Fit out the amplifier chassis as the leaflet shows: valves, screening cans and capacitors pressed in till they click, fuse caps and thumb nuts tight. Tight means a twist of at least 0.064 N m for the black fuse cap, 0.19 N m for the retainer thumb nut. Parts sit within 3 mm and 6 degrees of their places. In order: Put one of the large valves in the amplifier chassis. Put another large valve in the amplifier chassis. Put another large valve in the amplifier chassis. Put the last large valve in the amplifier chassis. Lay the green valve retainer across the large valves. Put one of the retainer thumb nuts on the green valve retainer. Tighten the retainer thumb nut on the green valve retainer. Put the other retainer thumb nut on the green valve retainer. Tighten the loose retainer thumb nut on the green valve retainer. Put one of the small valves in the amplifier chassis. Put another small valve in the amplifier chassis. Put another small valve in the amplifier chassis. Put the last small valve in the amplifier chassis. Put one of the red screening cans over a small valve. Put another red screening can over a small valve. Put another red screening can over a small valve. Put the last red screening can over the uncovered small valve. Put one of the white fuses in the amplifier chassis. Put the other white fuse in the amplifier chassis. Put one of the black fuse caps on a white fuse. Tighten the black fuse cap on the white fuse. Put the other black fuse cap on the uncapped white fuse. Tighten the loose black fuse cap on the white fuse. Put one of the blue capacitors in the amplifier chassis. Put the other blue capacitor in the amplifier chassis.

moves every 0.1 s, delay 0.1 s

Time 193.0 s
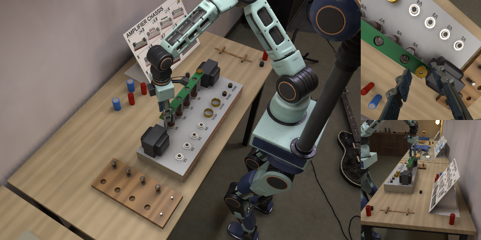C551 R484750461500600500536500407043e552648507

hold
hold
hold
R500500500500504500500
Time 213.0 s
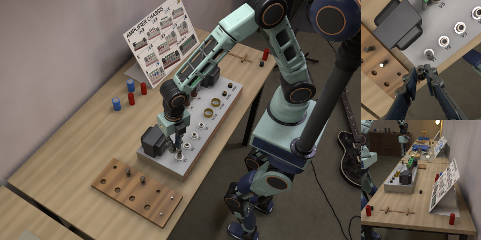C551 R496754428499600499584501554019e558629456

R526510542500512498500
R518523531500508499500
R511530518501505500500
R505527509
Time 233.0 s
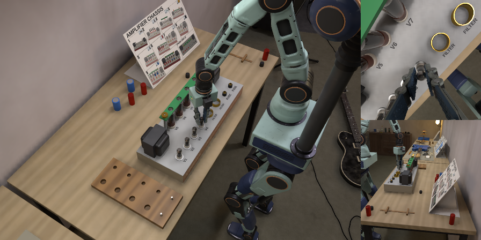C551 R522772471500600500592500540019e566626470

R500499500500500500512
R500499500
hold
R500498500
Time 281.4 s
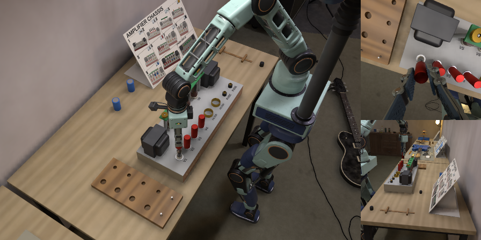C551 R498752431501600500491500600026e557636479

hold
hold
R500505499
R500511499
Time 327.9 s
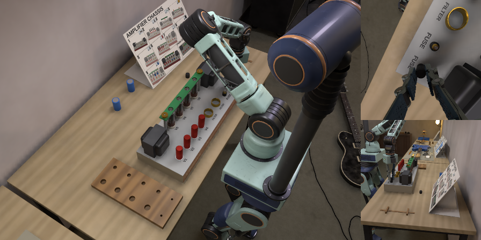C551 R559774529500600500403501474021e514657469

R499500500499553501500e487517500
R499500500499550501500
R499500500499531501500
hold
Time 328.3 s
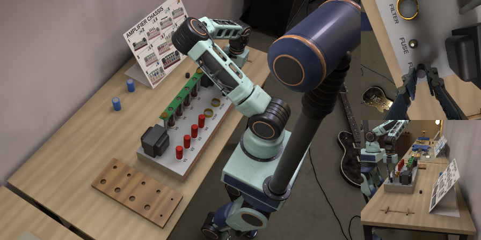C551 R559774529501600500417501556021e508664468

hold
hold
R500500500500500501521
hold
R500500500
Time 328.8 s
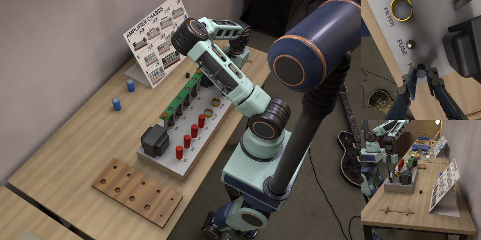C551 R559774529501600500419500559022e508664468

hold
hold
hold
R500501500500488500500
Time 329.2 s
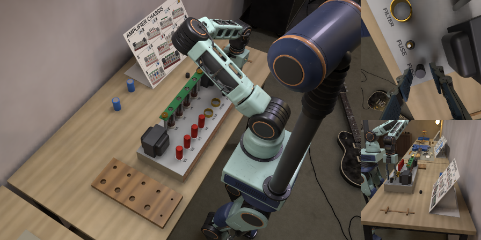C551 R559774529500600500419500559042e508664468

R500500500500466500500
R500500500501453500500e510488501
R500500500501449500500
R500500499501448499500
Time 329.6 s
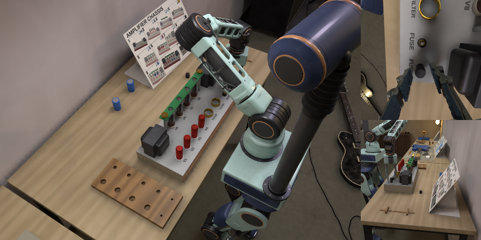C551 R559774529500600500400500509042e511661469

R500499500501448500500
R500500500501448500500
R500500500501448500500e514486501
R500500499501448500500
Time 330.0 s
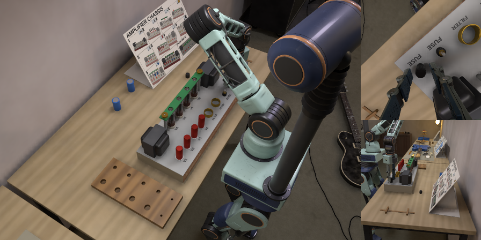C551 R559774529500600500424500435042e518653469

R500500500501448500500
R500499500501448500500
R500499500501449499500
R500500500501448499500
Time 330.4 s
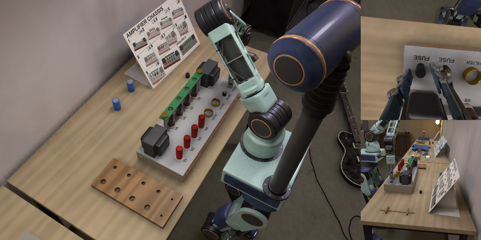C551 R559774529500600500493500400042e525647470

R500500500501448500500
R500500500500448500500
R500500500500448500500
R499500500501449500500e516493501
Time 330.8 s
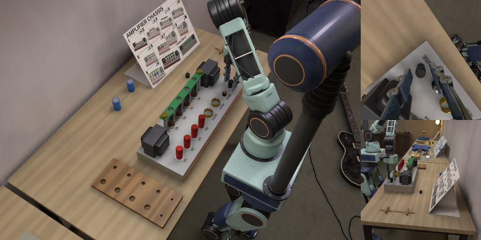C551 R559774529500600500567500426042e534642471

R500499500501449500500
R500499500500449500500
R500500500500448500500
R500500500501448500500
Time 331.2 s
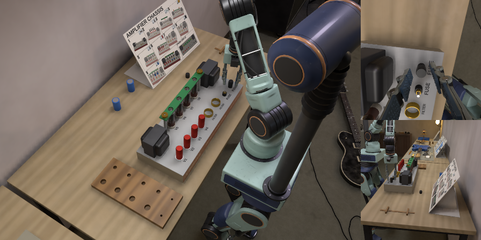C551 R558774529500600500600500496042e542639471

R500500499501448500500
R500500500500447500500
R500500500500448500500
R500500500501449500500
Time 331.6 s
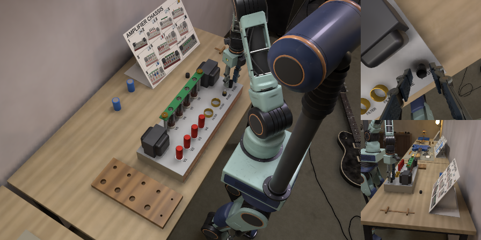C551 R558774529500600500579500562042e550636472

R501500500501448500500
R500500500500449500500
R500500500500448500500
R500500500500449500500
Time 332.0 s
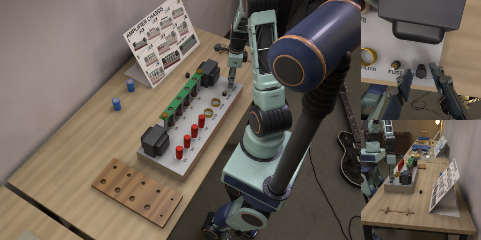C551 R558774529500600500502500600042e558635473

R500500500500448500500
R500500500500449500500
R501500500501448500500e512499501
R500500500501460500500
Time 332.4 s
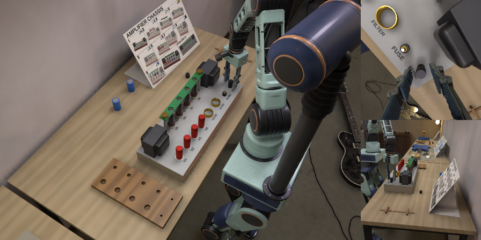C551 R558774529500600500430500571042e565635474

R499500500500481500500
R500500500
hold
hold
R500500500500500500468
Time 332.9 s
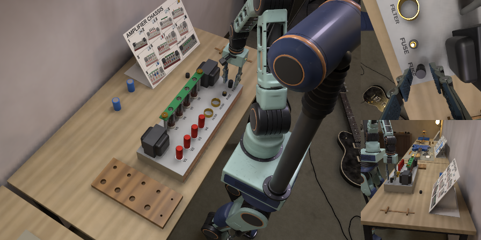C551 R558774529500600500413500550042e567635475

hold
hold
hold
hold
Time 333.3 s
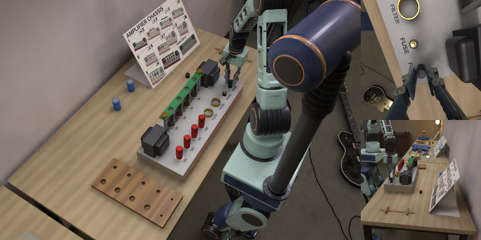C551 R558774529500600500413500550021e567635475

hold
R500500500500512500500
R500500500500534500500
R500500500500550500500
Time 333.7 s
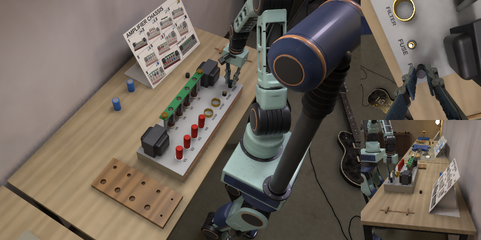C551 R558774529500600500422500562021e566635475

R500500500500553500500
R500500500500553500500
R500500500500553500500
R500500500499554500500
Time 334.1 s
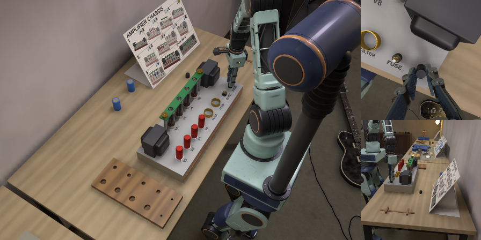C551 R558774529500600500491500600021e560635474

R500500500499553500500
R500500499500554500500e481503497
R500500499500554500500
R499500499499554501500
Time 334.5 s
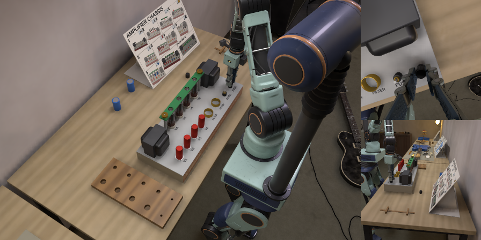C551 R558774529500600501559500581021e552636473

R499500499499553501500
R499500499499553500500
R499500499499554501500e479507498
R499500499499554501500
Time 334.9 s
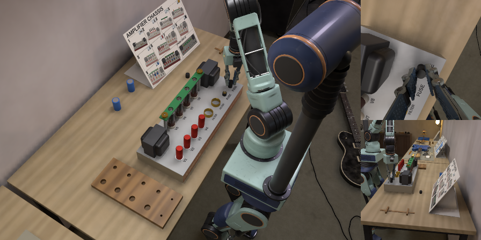C551 R559774529501600500600499501021e545638472

R499500499499554501500
R499500499499553501500
R498500499499553501500
R498500499499554501500
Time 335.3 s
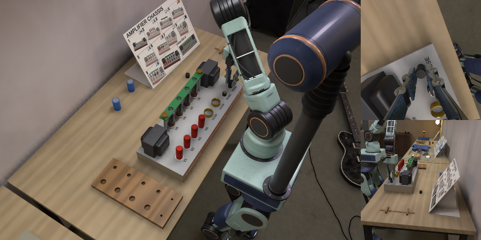C551 R559774529500600500569500428021e536641471

R498500499499554501500e479512498
R498500499499553501500
R498500500499552501500
R498500500499553501500
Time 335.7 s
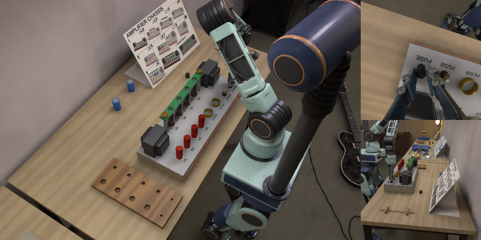C551 R559775529500600500494500400021e527646470

R498500500499554501500
R498500500499553501500e480516499
R498500500499553501500
R498500500498554501500
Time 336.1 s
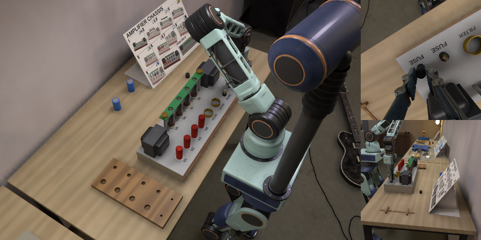C551 R559775529500600501423501437021e519652469

R499500500498554501500
R499500500499541501500
R499500500499520501500
hold
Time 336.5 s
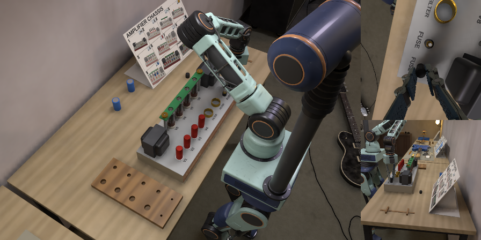C551 R559775529500600501400500498021e513658469

hold
R499500499499514500500e495507499
R500500499499528500500
R500500500499533501500
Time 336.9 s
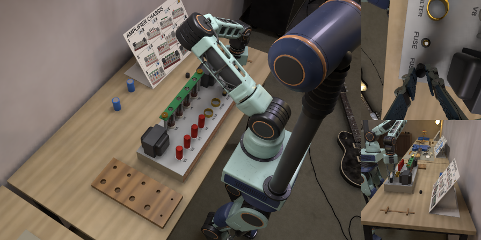C551 R559774529500600500401500514021e511660469

R500500500499532501500
R500500500500520500500
hold
hold
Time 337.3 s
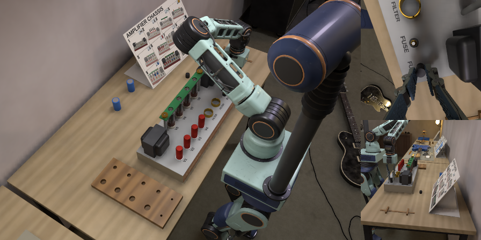C551 R559774529501600501412500548021e509663469

R499500500499500501519
hold
hold
hold
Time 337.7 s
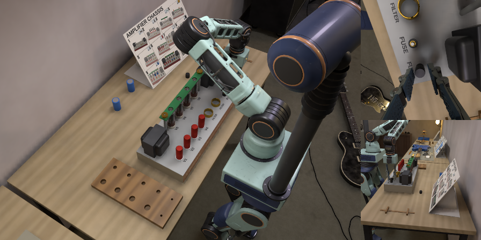C551 R559774529500600500412500548039e509663469

R501499499500499500500
R501489499500492500500e500494495
R500476500501484500500e502486490
R497462502501477500500
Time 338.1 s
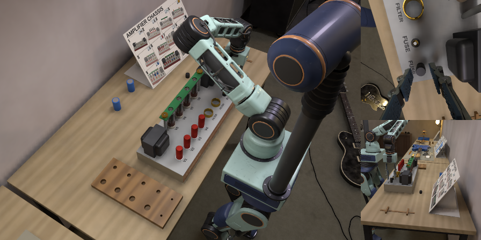C551 R559771529500600500409500541040e509662468

R494455503500471500500
R487460508500465500500
R481469513500460499500
R477482516500458499500
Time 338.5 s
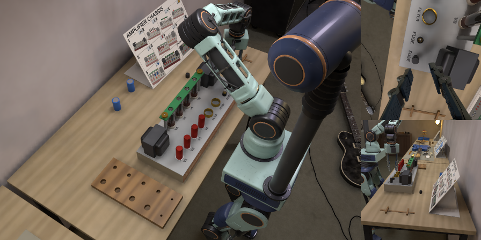C551 R555753532500600501400500494040e514651461

R475493516500458500500
R476498516501458500500e506497504
R476499516501458500500e505499505
R476500516501457501500e507499507
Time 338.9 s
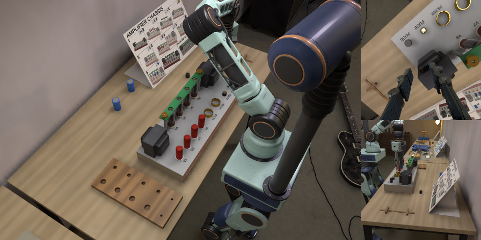C551 R545750538500600500420500441040e517648461

R476500516501457501500
R476499516501458500500
R475499516501457500500
R476500517501457500500
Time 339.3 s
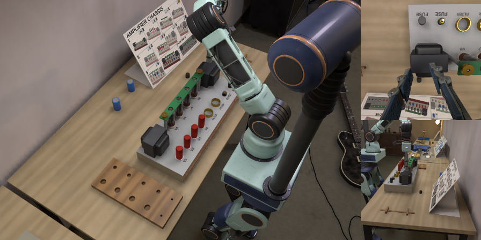C551 R533750546500600500481500402040e520648464

R476500517501458501500
R475500516501458501500
R476501516501457500500
R476504516501457500500
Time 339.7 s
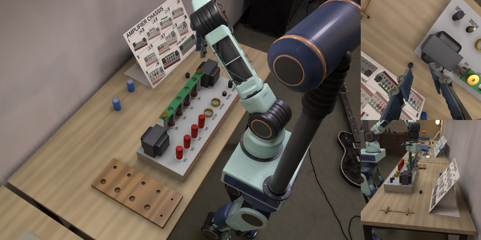C551 R522750554500600500545500411040e522650470

R476510516501459501500e500514515
R478524515501462501500
R481539513500467500500
R487548509501478500500
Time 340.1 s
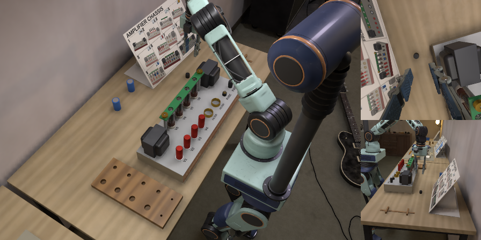C551 R512758560500600500588500453040e522656477

R492551505501487501500
R496547503501492501500
R498540503501496500500
R498529502501498500500
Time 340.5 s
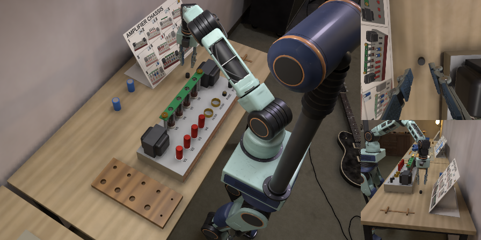C551 R509779563500600500596500471040e520668484

R498519500500498501500
R500509500
hold
hold
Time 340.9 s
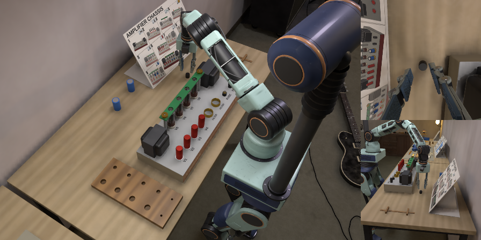C551 R508786563500600500596500473040e520673487

hold
hold
Re504497501
Re510494505
Re515492507
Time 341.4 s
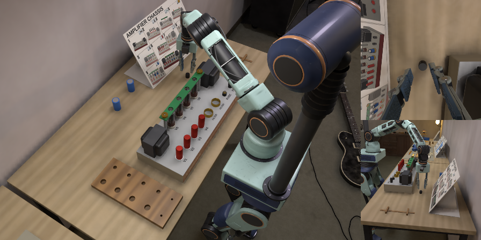C551 R508786563500600500596500473040e521672487

R500500500e516492507
R500500500500500499500e515494506
Re510497504
R500499500500500500500
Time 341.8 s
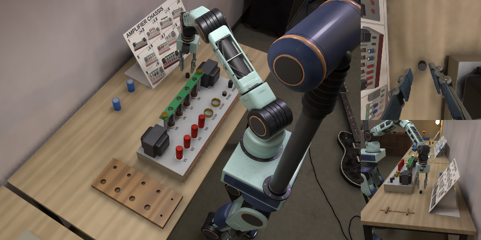C551 R508786563500600500596500473040e527669490

hold
hold
hold
R502511500500500500504
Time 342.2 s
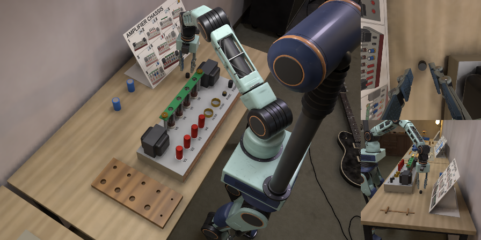C551 R508786563500600500596500473040e528669490

R504521499
R503521500
R501515500
R499510500
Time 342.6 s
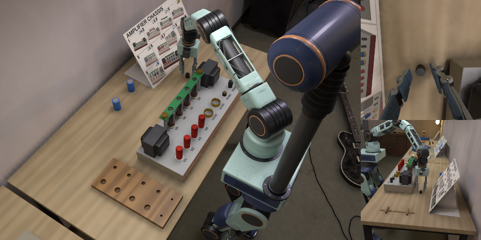C551 R510793563500600500596500473044e528672492

R499507500
R500503500
hold
hold
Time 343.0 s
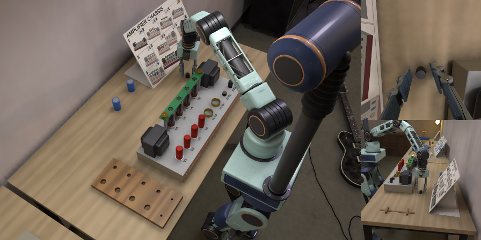C551 R509796563500600500596500473044e528674493

hold
R500500500500500500466
hold
hold
hold
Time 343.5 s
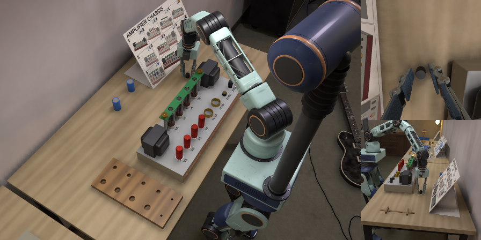C551 R509796563500600500596500473030e528674493

hold
hold
R500498500
R500489500
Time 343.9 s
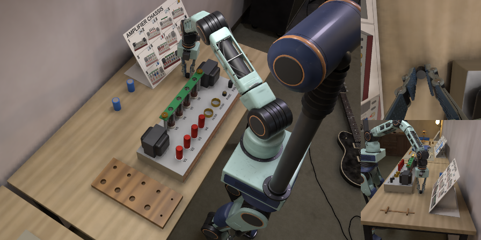C551 R509796563500600500596500473021e528674493

R500476499500499500500
R503462499500497500500
R506452499500494500500
R509448498499490500500
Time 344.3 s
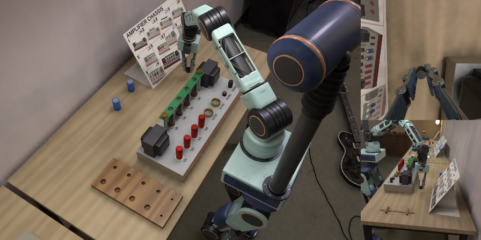C551 R510783562500600501597501476021e529667490

R512448498499486500500
R515448498500482500500
R518452496500478499500
R523462495499470499500
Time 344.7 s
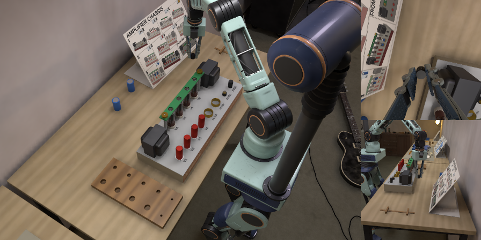C551 R516760562499600501600501500021e536654484

R528474493499462499500
R530486491500458500500
R528492489500457500500
R526497488499457500500
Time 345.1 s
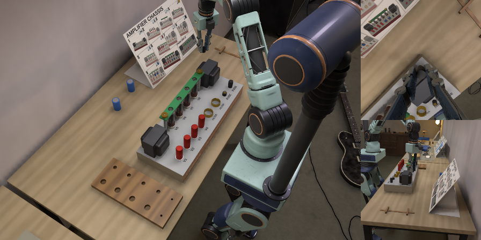C551 R528750558499600501584500555021e546644480

R524499487499457499500
R523500485500458499500
R521500483500458500500
R519500481500457500500
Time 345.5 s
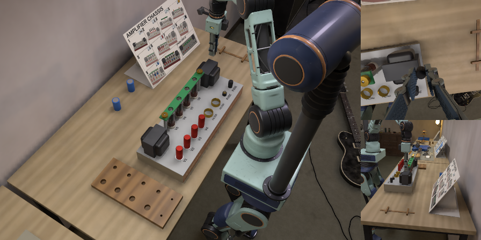C551 R538749552500600500533500594021e555638476

R517501481500458500500
R515501479500458500500
R513501477499458500500
R511501475499457499500
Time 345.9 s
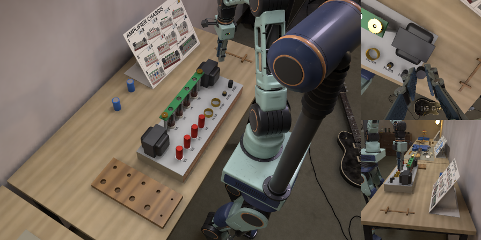C551 R545749543500600501469499595021e564632471

R510503474500458499500
R508505473500458500500
R506508471499458500500
R505514470499458500500
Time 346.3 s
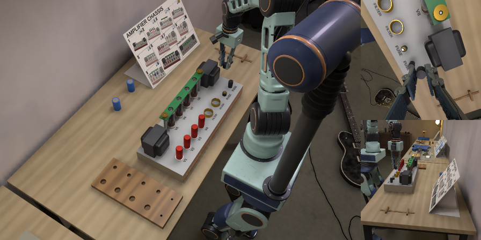C551 R549751531500600501417500556021e569628463

R503520470499459500500
R502527473500465500500
R500529479500474500500
R499524486499482500500
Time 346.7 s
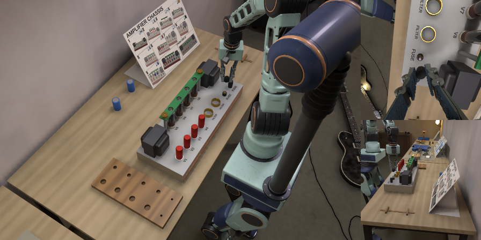C551 R551761519500600500400500503021e572626461

R500517491499489500500
R500508496
R500502498500499500500
R500500500
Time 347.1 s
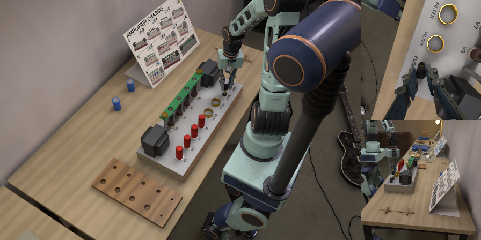C551 R550767515500600500401500489021e572628464

hold
hold
R499503502
R499506503501500500500
R499506502
